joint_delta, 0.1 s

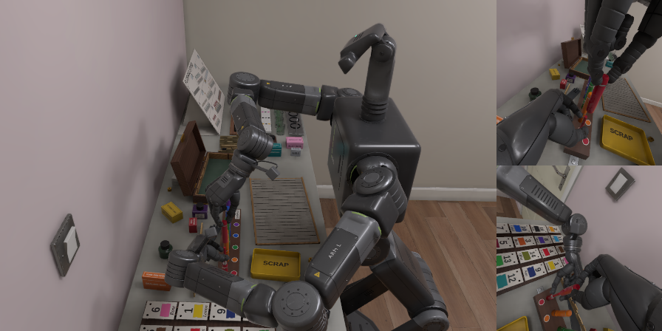R joints 99 4 -91 106 63 -73 71, 380 148 233, 0 0 -100, 81 59 0, 2, tips 15 35 124, 16 59 125, 7 45 62, -10 43 56, -22 42 51. L joints 61 52 -74 87 130 -68 -25, 387 150 115, -64 -38 -67, -51 86 0, 9, tips 15 -30 124, 16 -64 125, 7 -43 74, -10 -40 66, -21 -39 60. Torso joints 313. Base. Camera 310 999 980, 1 -83 -56, -100 -2 2

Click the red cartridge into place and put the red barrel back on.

R500500500500500500500498t501511497i501490497m500500500r500500500l500500500 L500502500504500501501493t500495500i500504500m500500500r500500500l500500500
